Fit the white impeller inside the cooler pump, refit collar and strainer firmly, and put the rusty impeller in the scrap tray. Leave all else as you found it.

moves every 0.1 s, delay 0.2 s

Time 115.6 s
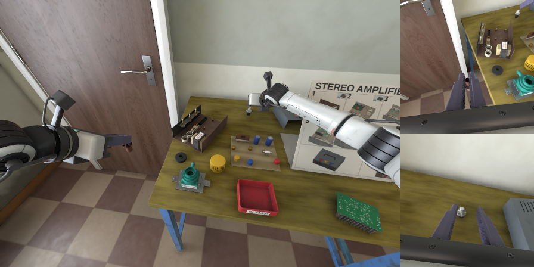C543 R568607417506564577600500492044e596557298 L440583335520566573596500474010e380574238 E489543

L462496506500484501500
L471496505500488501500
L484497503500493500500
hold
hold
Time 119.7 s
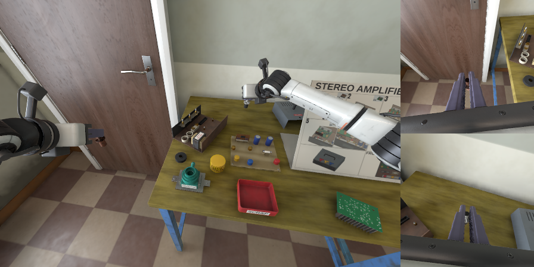C543 R553593408496563577600499506010e600553297 L420581338498566575600500503010e378572237 E489543

R467502457499488500500
R466502457499488500500
R466502457500489500500
R467502456500489500500
R467501457499489501500
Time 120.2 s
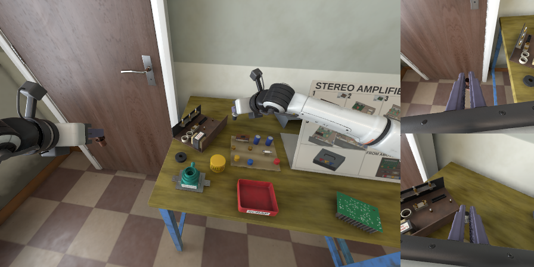C543 R535593385480564575596499527010e608553290 L420581338498566575600500503010e378572237 E489543

R467501457499489501500e503500497
R468501457499489500500e501499499
R468500457500489500500e499501500
R467500456500489500500
R467501456499489500500
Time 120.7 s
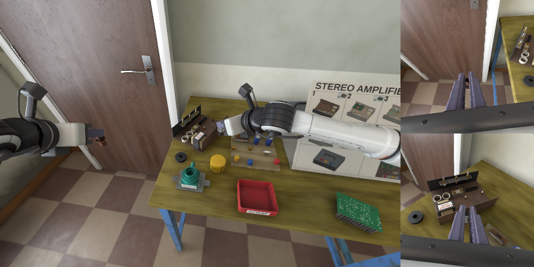C543 R517594361465564569589500546010e611554288 L420581338498566575600500503009e378572237 E489543

R467501456499489500500
R468500456500489500500
R468500457500489500500e489507508
R469501458500489500500e485506510
R476505467500492500500
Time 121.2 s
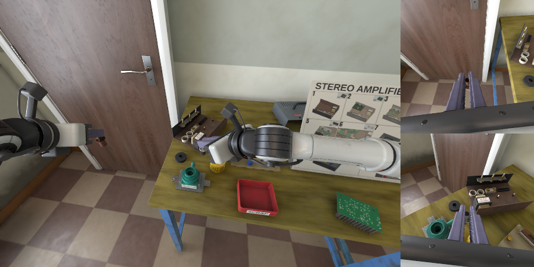C543 R499594337452564560578499563010e607558290 L420581338498566575600500503009e378572237 E489543

R484508478500495500500
R492506489499497500500
hold
hold
hold
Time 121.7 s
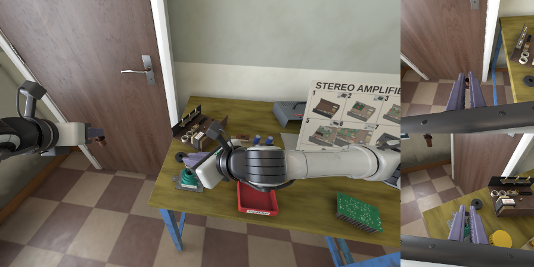C543 R490596323445564554570500571010e601562293 L420581338498566575600500503009e378572237 E489543

hold
R500507501
R501513501
R501513500
R500510499
R500509500
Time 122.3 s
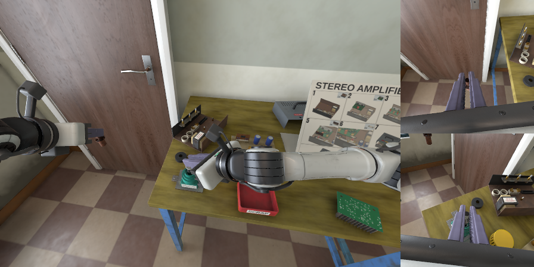C543 R490599324445564554570500571010e601563292 L420581338498566575600500503009e378572237 E489543

R500508500
R500505500
hold
hold
hold
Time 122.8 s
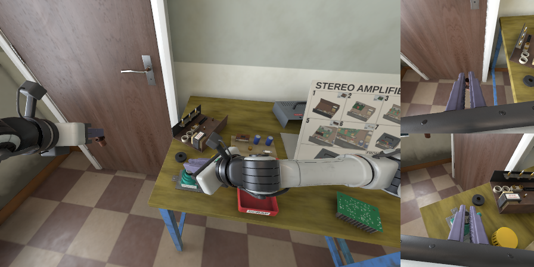C543 R490603324445564554570500571010e602565291 L420581338498566575600500503009e378572237 E489543

R500505500
R500510500
R500511500
R500511499
R500509499
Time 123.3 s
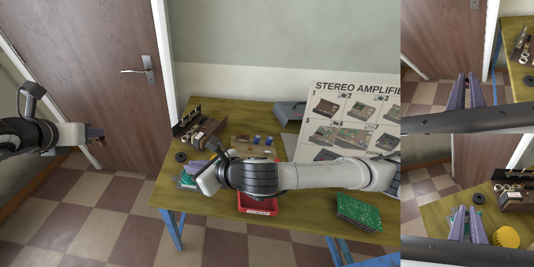C543 R490606324445564554570500571010e602567290 L420581338498566575600500503009e378572237 E489543

R501509499500500500500
R501510500
R501510500e500498501
Re500498501
hold
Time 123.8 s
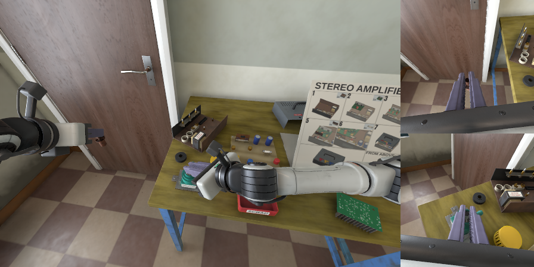C543 R489607324444562555570499571010e602569289 L420581338498566575600500503009e378572237 E489543

R501509500
R501505500
R501501500498500499540
R501501500498500499540
R501500500499500499540
R500500500500500500540
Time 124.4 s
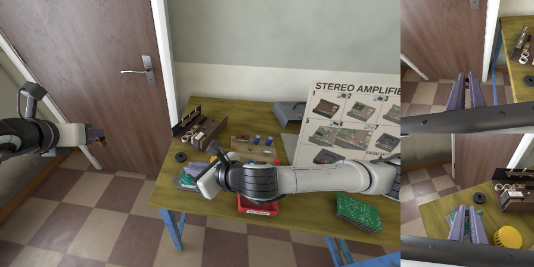C543 R490607324445563554570500572010e602567289 L420581338498566575600500503009e378572237 E489543

R499499500500500500525
R500500500
hold
hold
hold
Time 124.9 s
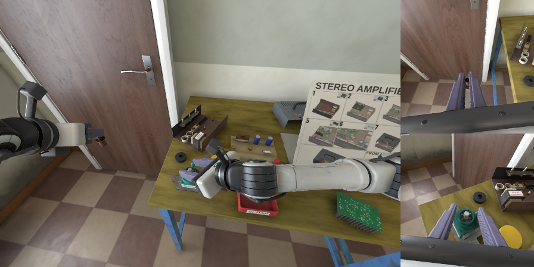C543 R490608324445564554570500572050e602567290 L420581338498566575600500503009e378572237 E489543

hold
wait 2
R503482497502498497512
R505467497504493492500
R501471504507482481500
R495483513511471470500
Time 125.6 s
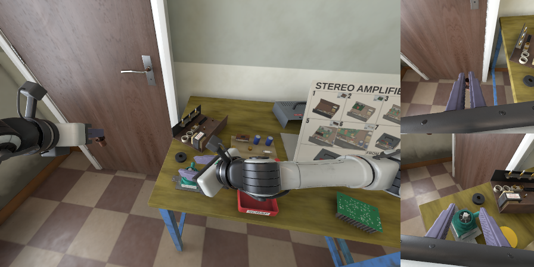C543 R491602323446565554568496573056e602565290 L420581338498566575600500503009e378572237 E489543

R492491516513464466500
R492494517512461466500
R493497517510459468500
R492500516508458470500
R492504516506456472500
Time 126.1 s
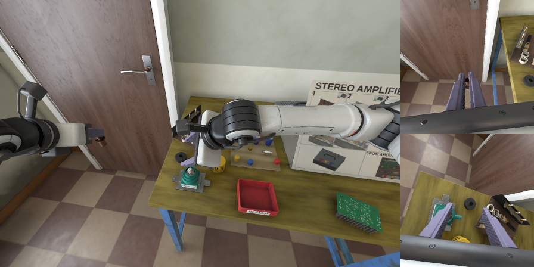C543 R488595331459582540501457590068e592545303 L420581338498566575600500503009e378572237 E489543

R493507516504454474500
R493509516502453476500
R493510517501452478500
R492511517499452481500
R493513516497453483500
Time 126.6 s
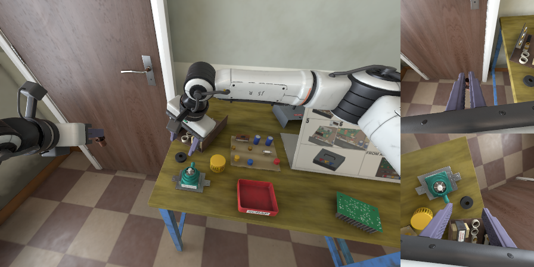C543 R484598339479596519417472548068e573534309 L420581338498566575600500503009e378572237 E489543

R494520516495454485500
R494527516494455487500
R496533511496469492500
R499535505499488497500
R501525502501498500500
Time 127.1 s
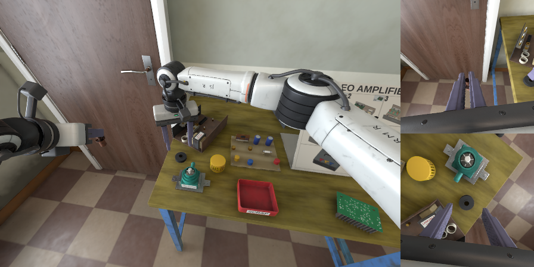C543 R480609347499600500405499467068e547536310 L420581338498566575600500503009e378572237 E489543

hold
hold
hold
R501500501500500500500
hold
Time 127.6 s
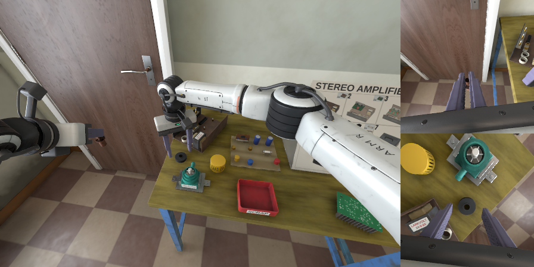C543 R480617348500600500407500463068e543541309 L420581338498566575600500503009e378572237 E489543

R500504500
R500515500
R500522500
R500519500
R500511500
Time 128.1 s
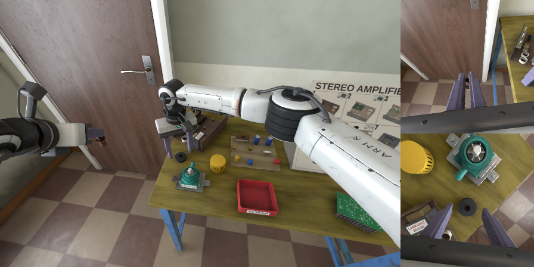C543 R480621348500600500407500463068e543542309 L420581338498566575600500503009e378572237 E489543

R500505500
hold
R500500500
R500500500500500500460
R500500500500500500460
R500500500500500500460
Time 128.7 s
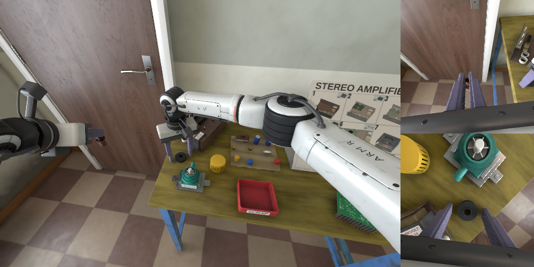C543 R480626348500600500407500462068e542545308 L420581338498566575600500503009e378572237 E489543

R500500499500500500460
R500500500500500500460
R500500500500500500490
R500500500500500500490
R500500500500500500490
hold
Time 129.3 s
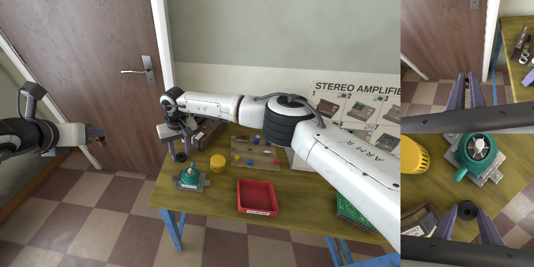C543 R480626348500600500407500462044e542545308 L420581338498566575600500503009e378572237 E489543

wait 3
R500484500
R500468500
R501457500
R502453498500498500500
R504455492500493500500
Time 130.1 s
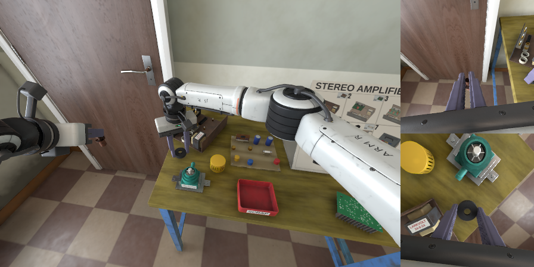C543 R480617348500600500407500462044e543542309 L420581338498566575600500503009e378572237 E489543

R507463485499487500500
R508474481499484499500
R509484480499483499500
R509492480500483500500
R508498480500483500500
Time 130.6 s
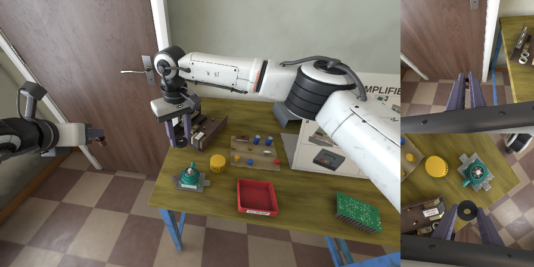C543 R483597341500600500417500444044e550531310 L420581338498566575600500503009e378572237 E489543

R508503479499482500500
R508507479499482500500
R509510480499483500500
R509511480499483499500
R508513482500484499500
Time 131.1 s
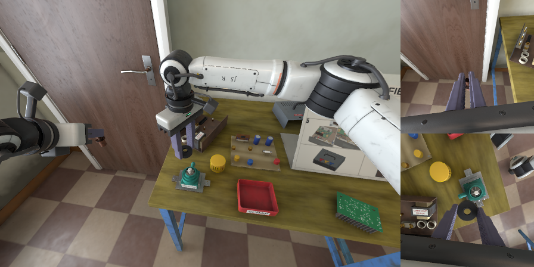C543 R488597330499600500440500420044e560530311 L420581338498566575600500503009e378572237 E489543

R507515484500486500500
R505519489499492500500
R502520496499497500500
R500513499500499500500
hold
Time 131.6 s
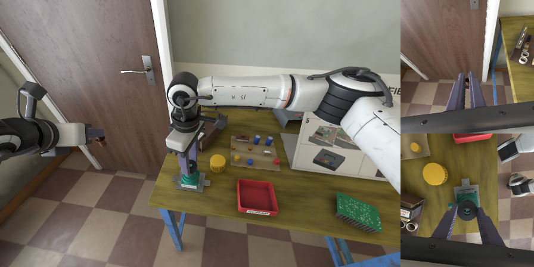C543 R491606322500600500460500408044e565534310 L420581338498566575600500503009e378572237 E489543

hold
hold
R499504502
R499507502
R499506500
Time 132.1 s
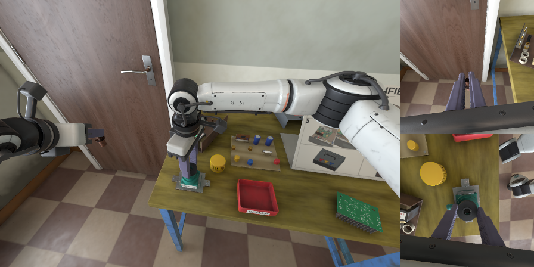C543 R491608322500600500461500408044e565536310 L420581338498566575600500503009e378572237 E489543

R500502498
R501502499
hold
R501502501
R500502501
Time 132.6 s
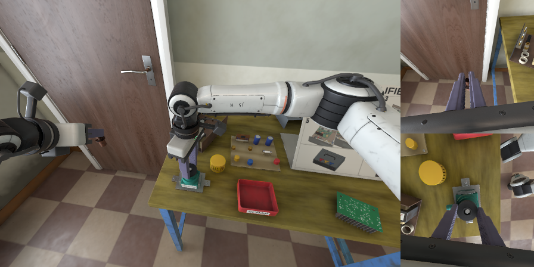C543 R491610322500600500461500408044e565537311 L420581338498566575600500503009e378572237 E489543

R500504500
R500506500
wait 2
R501504500
R501501500
R500501501
R500502501
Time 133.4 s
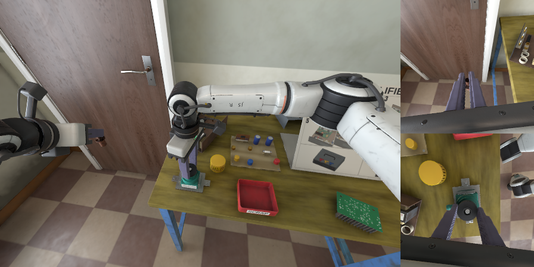C543 R491610322500600500461500408044e565537311 L420581338498566575600500503009e378572237 E489543

R499502500
R500502499
hold
R501502499
R502502500
R501502501
hold
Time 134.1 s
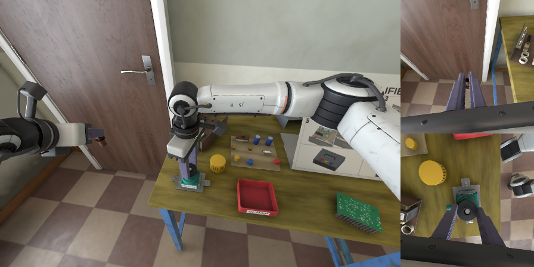C543 R491610322500600500461500408044e565537310 L420581338498566575600500503010e378572237 E489543

R500502501
R500504500
R500506500
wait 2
R501504500
R500501500
R500501501
R499502501
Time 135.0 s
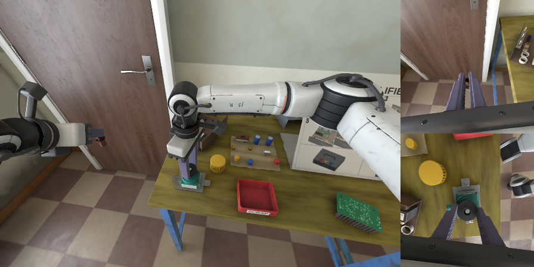C543 R491610323500600500461500408044e565537311 L420581338498566575600500503010e378572237 E489543

R498502500
R498502499
R499502498
R501502498
R502502498
R503502499
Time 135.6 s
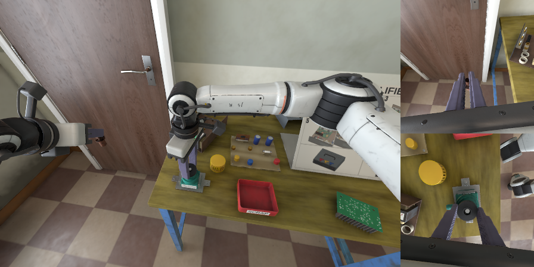C543 R491610322500600500461500408044e564537310 L420581338498566575600500503010e378572237 E489543

R503502500
R501500502
R501500503
R500500503
R499500502
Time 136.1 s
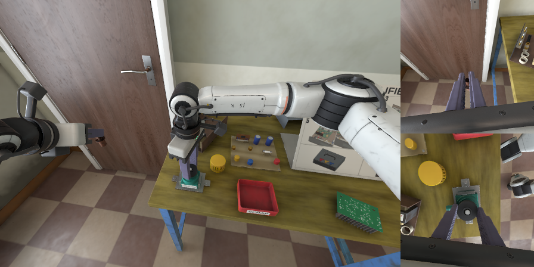C543 R491610322500600500461499408044e566537310 L420581338498566575600500503010e378572237 E489543

R498500502
R499502501
R500503500
R500503501
R500502501
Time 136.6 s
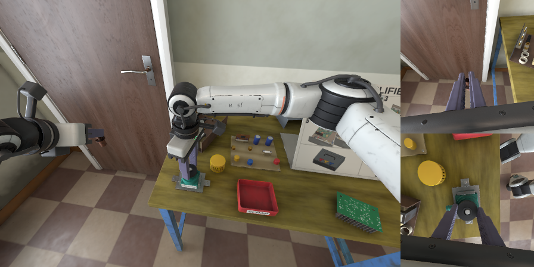C543 R491611322500600499461499408044e564538311 L420581338498566575600500503010e378572237 E489543

hold
hold
R500502501500523500500e501497500
R500502501500546500500
R500502501500553500500
R500502501501554500500
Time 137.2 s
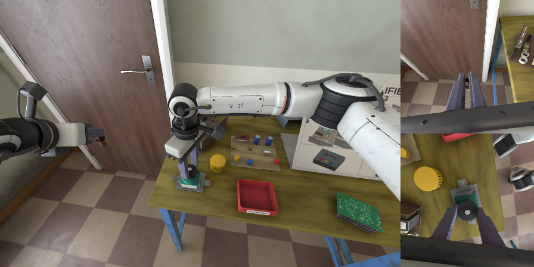C543 R491611322500600500440500420044e565537311 L420581338498566575600500503010e378572237 E489543

R500502501501554500500
R500502501500554500500
R500502501500555500500
R500502501501555500500
R500502501500554500500
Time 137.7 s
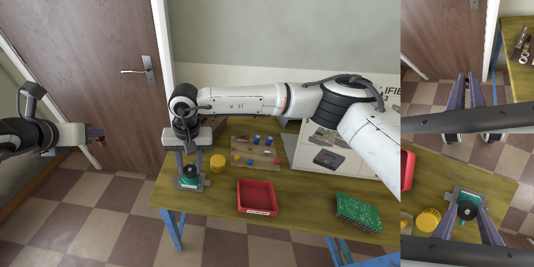C543 R491611322500600500400500508044e565538311 L420581338498566575600500503010e378572237 E489543

R499502501500554500500
R499502501501555500500
R499502501500555500500
R499502501500554500500
R499501501501554500500
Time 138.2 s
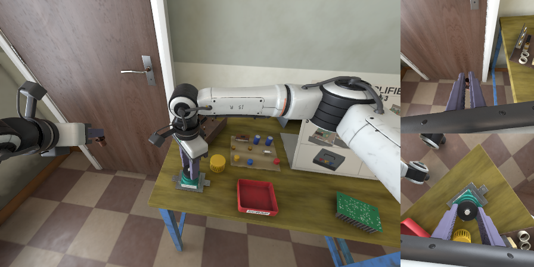C543 R491611322500600500455500590044e565539311 L420581338498566575600500503010e378572237 E489543

R499501501500555500500e500499500
R499501501500555500500
R499501501500554500500
R499501501500554500500
R499501501500554500500
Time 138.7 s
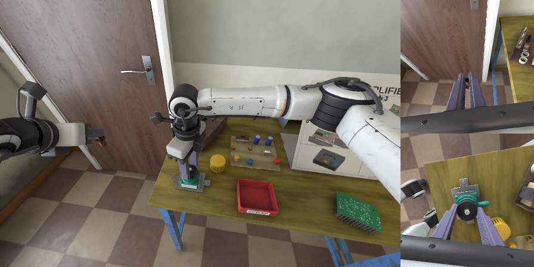C543 R491611322500600500553500585044e565539311 L420581338498566575600500503010e378572237 E489543

R499501501500555500500
R499501501500555500500
R499501502500554500500
R500501502500554500500
R500501502500555500500
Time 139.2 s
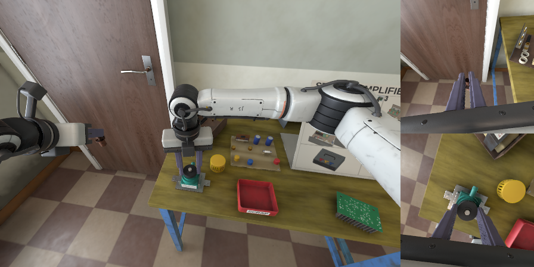C543 R491611322500600500600500499044e565540310 L420581338498566575600500503010e378572237 E489543

R500501501500555500500
R500501501500554500500e500500500
R500501501500554500500
R500501501500551500500
R500501501500532500500
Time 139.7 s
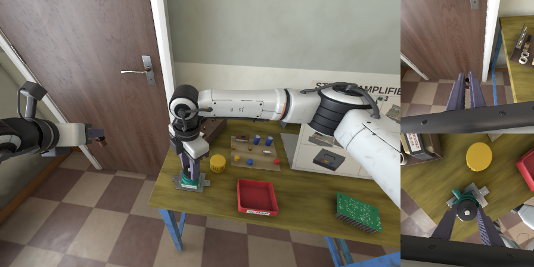C543 R491612322500600500551500414044e565541310 L420581338498566575600500503010e378572237 E489543

hold
hold
hold
R500501501500500500513
hold
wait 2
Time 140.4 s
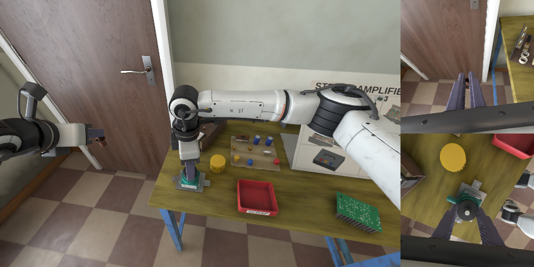C543 R491612322500600500514500401044e565542310 L420581338498566575600500503010e378572237 E489543

hold
hold
R500500500500487500500
R500500500500465500500
R500499500500450500500
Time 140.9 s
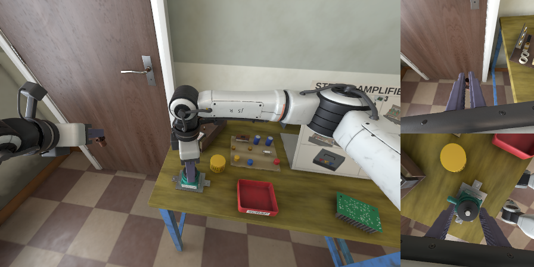C543 R491612322500600500517500401057e565542310 L420581338498566575600500503010e378572237 E489543

R500500500500446500500
R500500500500446500500
R500500500500446500500
R500500500500445500500
R500500500500445500500
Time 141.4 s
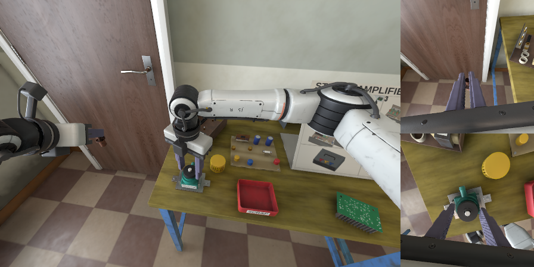C543 R491612322500600500590500456057e565541310 L420581338498566575600500503009e378572237 E489543

R500500500501446500500
R500500500501446500500
R500500500500445500500
R500500500500445500500
R500500500500446500500
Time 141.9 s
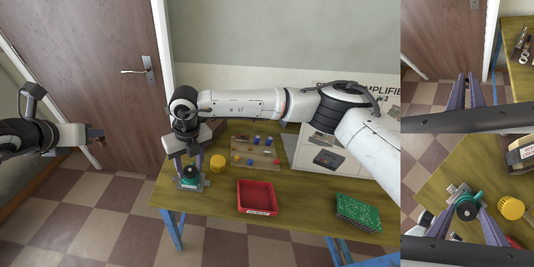C543 R491612322500600500584500555057e565540310 L420581338498566575600500503009e378572237 E489543

R500500500500446500500
R500500500500445500500
R500500500500445500500
R500500500500446500500
R500500500500446500500
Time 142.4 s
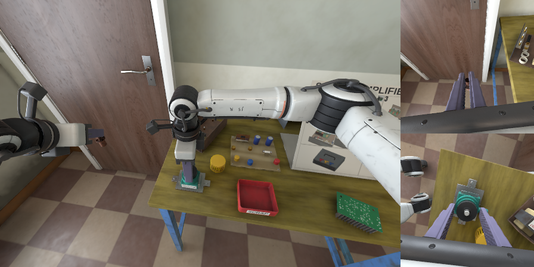C543 R491612322500600500495500600057e565540310 L420581338498566575600500503009e378572237 E489543

R500500500500445499500
R500500500500445499500
R500500500500446500500
R500500500500446500500
R500500500500445500500
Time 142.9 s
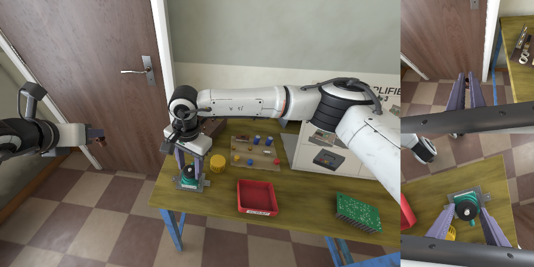C543 R491612322500600500411500546057e565539310 L420581338498566575600500503009e378572237 E489543

R500500500500445500500
R500500500500446500500e500496500
R500500500500446500500
R500500500500445500500
R500500500500445499500
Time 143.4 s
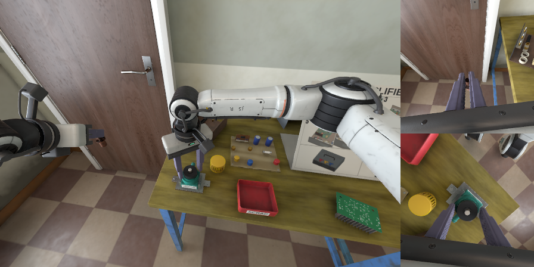C543 R491613322499600500415500448057e565539310 L420582338498566575600500503009e378572237 E489543

R500500500500458500500
R500500500500480500500
hold
hold
R500500500500500500460
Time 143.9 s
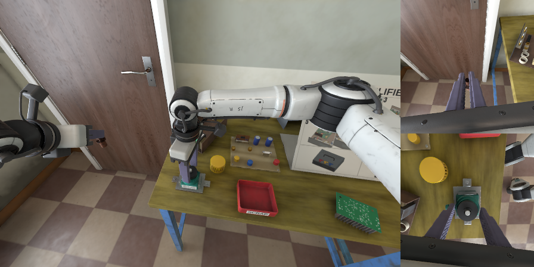C543 R491613322500600500469500405057e565538310 L420582338498566575600500503009e378572236 E489543

R500500500500500500460
R500500500500501500460
hold
hold
R500500501501500500460
R500500501500500500490
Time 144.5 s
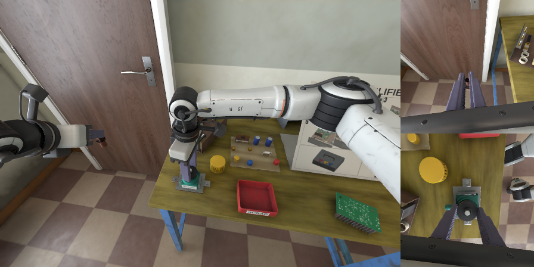C543 R491613322500600500468500405045e565538310 L420582338498566575600500503009e378572236 E489543

R500500501500500500490
R500500501501500500490
hold
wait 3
R500500501500522500500
R500500501500544500500
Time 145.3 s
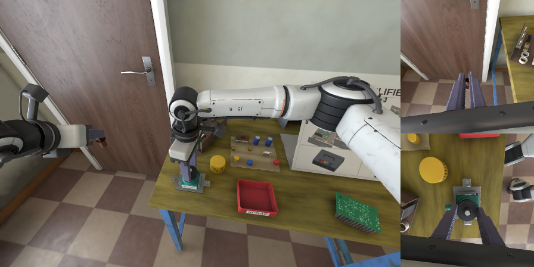C543 R491613322500600500468500405045e565538310 L420582338498566575600500503009e378572236 E489543

R500500501501551500500
R500500501501552500500
R500500501500552500500
R500500501500552500500
R500500501501552500500
